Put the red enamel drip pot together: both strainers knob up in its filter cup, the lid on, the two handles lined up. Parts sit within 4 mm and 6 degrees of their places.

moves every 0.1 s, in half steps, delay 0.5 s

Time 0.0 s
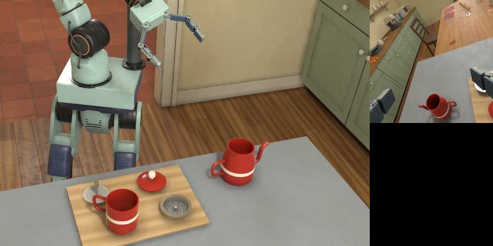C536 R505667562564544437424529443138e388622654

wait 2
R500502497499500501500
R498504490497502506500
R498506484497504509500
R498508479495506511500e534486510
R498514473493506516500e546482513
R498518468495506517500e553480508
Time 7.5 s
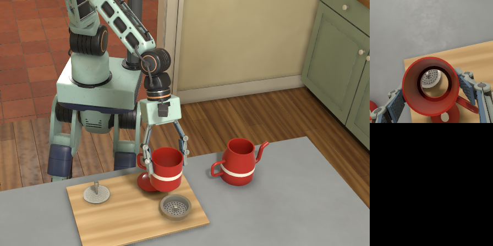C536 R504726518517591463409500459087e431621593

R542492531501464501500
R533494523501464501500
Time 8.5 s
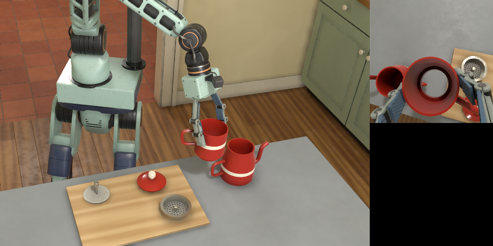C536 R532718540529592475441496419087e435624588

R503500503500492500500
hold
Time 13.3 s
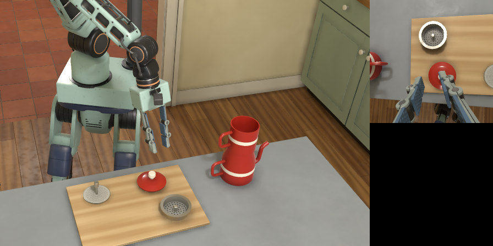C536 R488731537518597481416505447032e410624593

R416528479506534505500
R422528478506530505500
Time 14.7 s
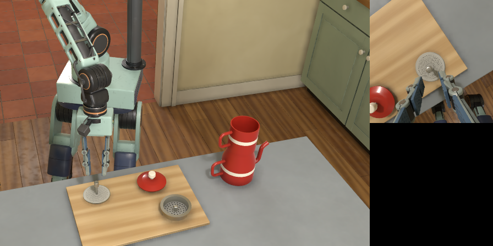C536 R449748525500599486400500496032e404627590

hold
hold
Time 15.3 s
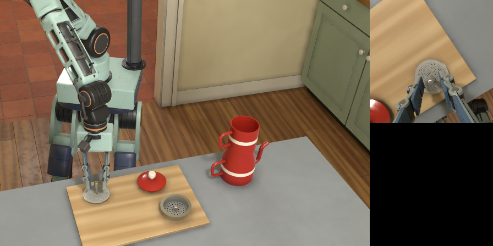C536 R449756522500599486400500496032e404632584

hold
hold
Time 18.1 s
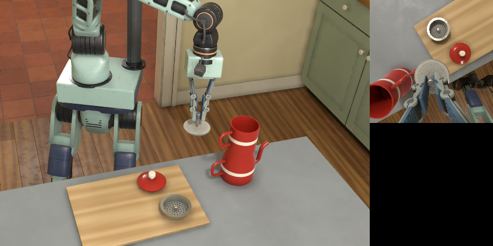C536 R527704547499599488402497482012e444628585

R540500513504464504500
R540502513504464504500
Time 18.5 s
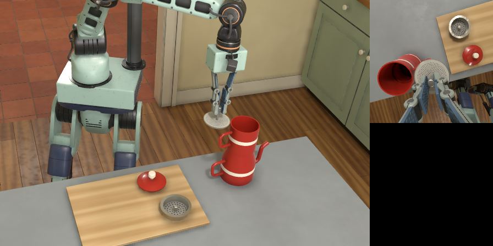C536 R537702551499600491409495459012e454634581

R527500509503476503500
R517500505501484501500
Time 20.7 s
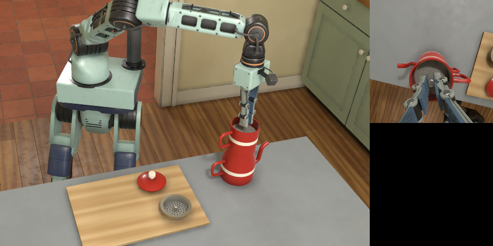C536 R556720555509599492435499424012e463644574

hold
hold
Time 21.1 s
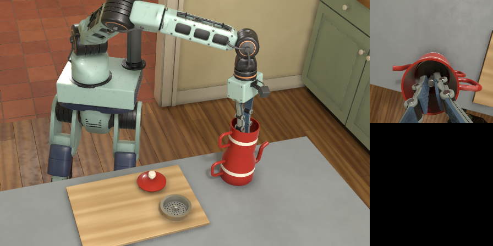C536 R556727555510599492435501424012e462646572

hold
hold
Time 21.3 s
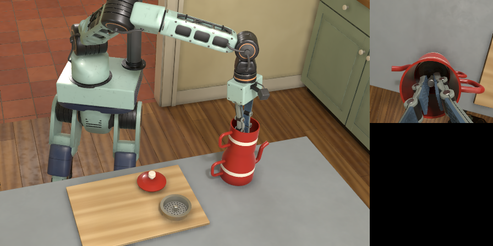C536 R556728555510599492435501424012e462646572

R500486500
R500466500e497496503
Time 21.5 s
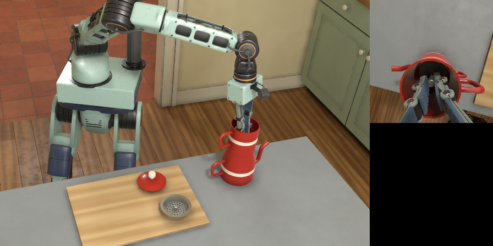C536 R556728555510599492435501424014e462646572

R500442500
R499426499
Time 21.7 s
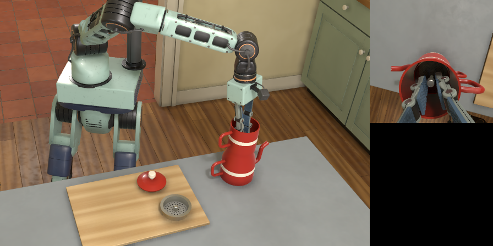C536 R556728555510599492435500424021e462646572

R483430486
R456454465
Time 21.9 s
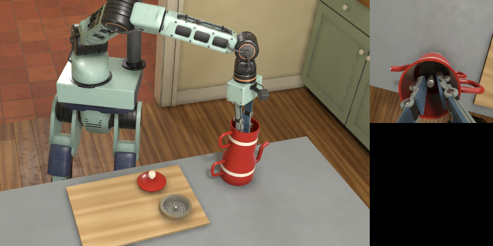C536 R556728555510599492435501424021e462646572

R435484447
R423504439499502499500
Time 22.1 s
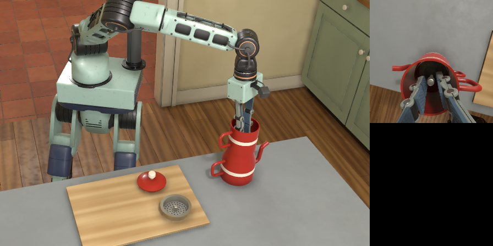C536 R556723555510599492435501424021e462645573

R423524442497506497505
R426538444494512497500
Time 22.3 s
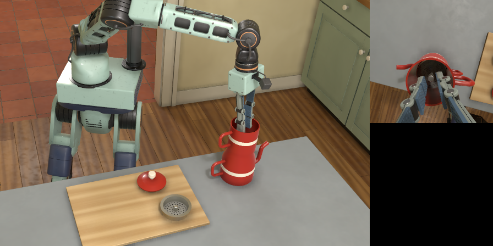C536 R554713554510599492435500424021e460642575

R432550447493516496500e442494492
R438560450491518495500
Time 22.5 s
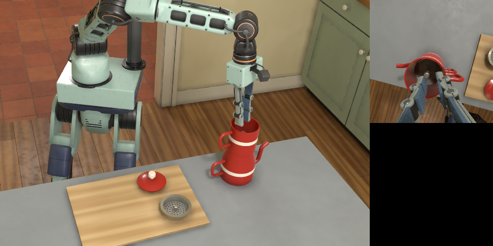C536 R547711548510599492435501424021e454640574

R441566452491522495500
R442568454490524493500
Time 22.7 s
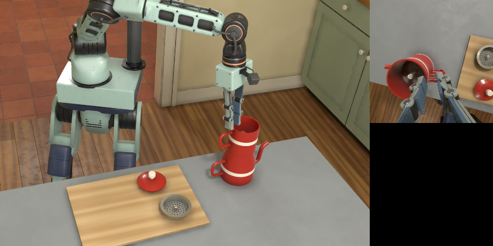C536 R541712543511599491434500425021e447639573

R445566456488524492500
R442570457488524492500
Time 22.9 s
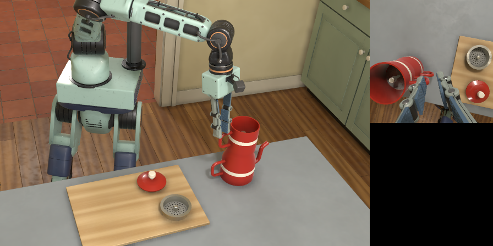C536 R533717537512599488430500429026e440638572

R444568458490522493500
R448564459490522493500
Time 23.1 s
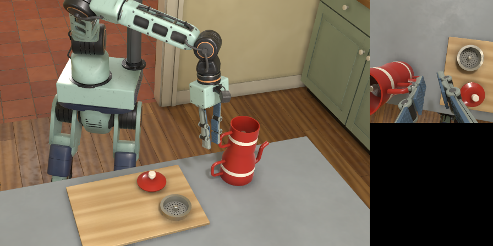C536 R525726531513598483423499436026e435638572

R454554465491518495500
R467538474493512496500
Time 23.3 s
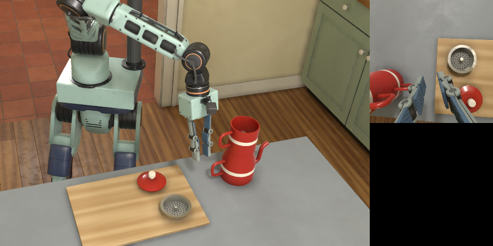C536 R519733526514596477418499443026e432637572

R481522485496508499500
hold
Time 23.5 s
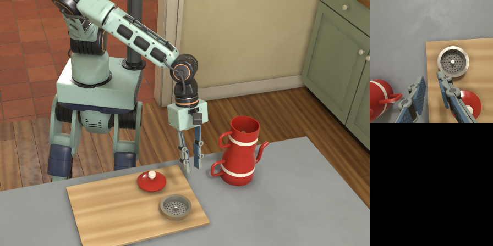C536 R514739522515595474414499448026e430637573

hold
R500500500500500500500
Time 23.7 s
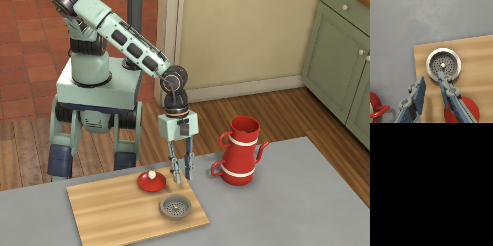C536 R509746518515594469411500455026e429637572

hold
R503508494e497510489
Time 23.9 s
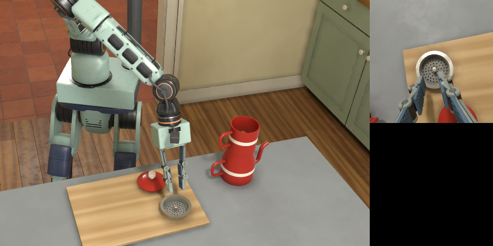C536 R506749515515593467409500459026e429637572

R508522483
R509536476
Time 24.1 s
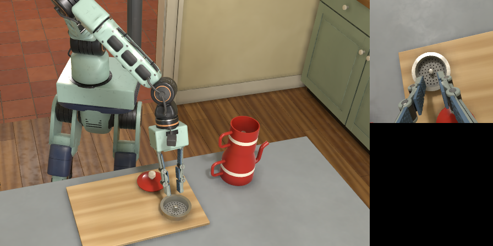C536 R505750515515593466409500459026e429637572

R509544478
R507544487
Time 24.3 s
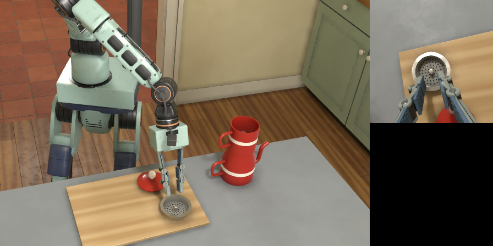C536 R505750515515593466409500460026e429637572

R504536493
R503522497
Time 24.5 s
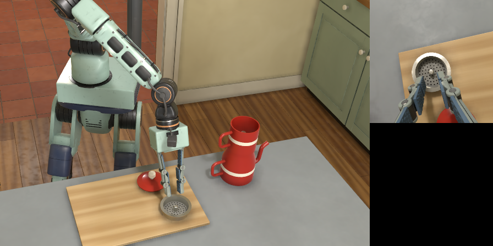C536 R506753513515593466409500460026e429639570

R501508499
R499502499
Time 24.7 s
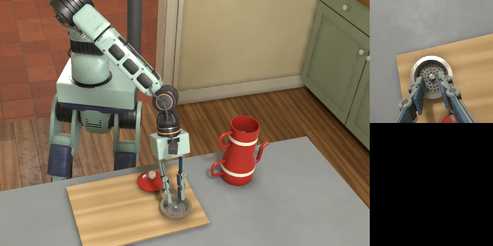C536 R507758511515593466409500460026e431642567

R499500499500500500490
R500502500500500500474
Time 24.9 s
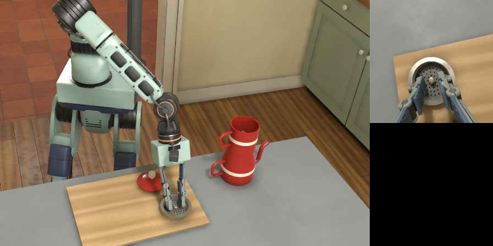C536 R507761510515593466409500460026e433645565

R500502500
R500500500
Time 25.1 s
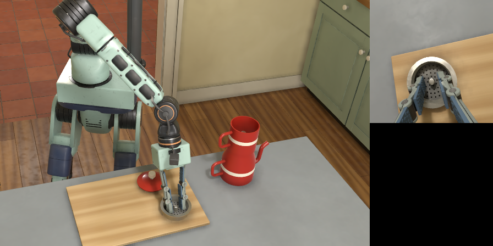C536 R508762510515593466409500459026e433645565

hold
hold
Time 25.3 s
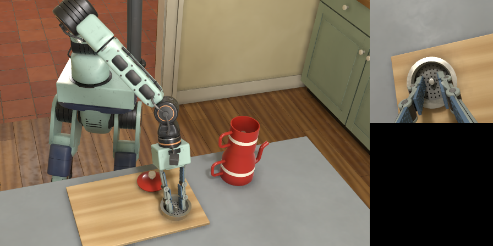C536 R508762510515593466409500459025e433645565

hold
hold
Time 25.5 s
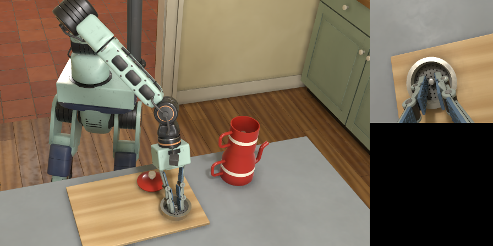C536 R508762510515593466409500459011e433645565

R500478500
R503452503
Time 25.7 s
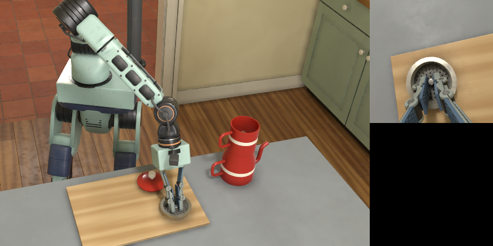C536 R508762510515593466409500459010e433645565

R510430515
R521422528
R530420542
R537422548
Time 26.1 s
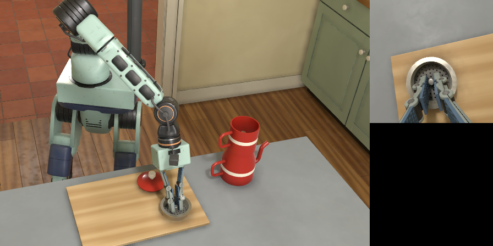C536 R508762510515593466409500459010e433644565

R540424554
R540424554e507472534
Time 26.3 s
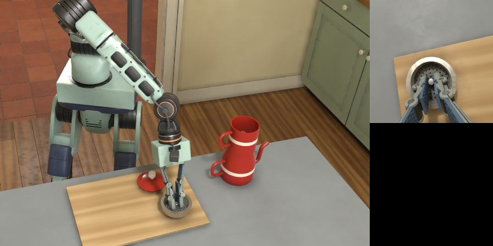C536 R508753511515593466409500459010e432641568

R538424553
R540426551
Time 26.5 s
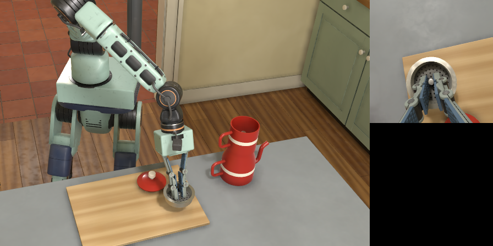C536 R511744515515593466409500460010e432636573

R544428555500496500500
R547432561501490501500
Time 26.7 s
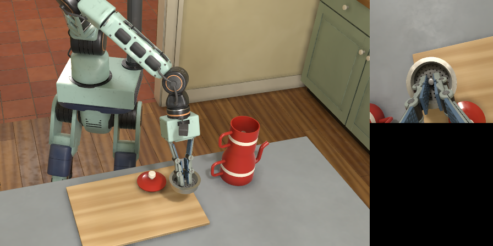C536 R515738520515593466409500460010e433632577

R546446562502480504500
R547458564503472506500
